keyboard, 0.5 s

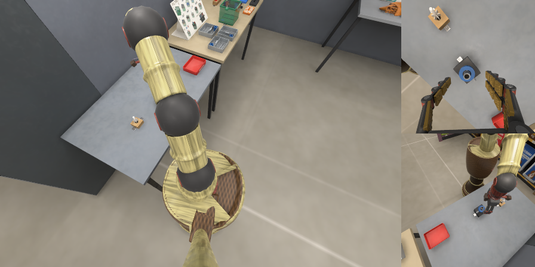R -279 746 748, 0 100 1, -43 -1 90, 90. Camera 936, 0 89 46, 100 0 0

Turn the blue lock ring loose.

> d10 f20 w1 e1 x18
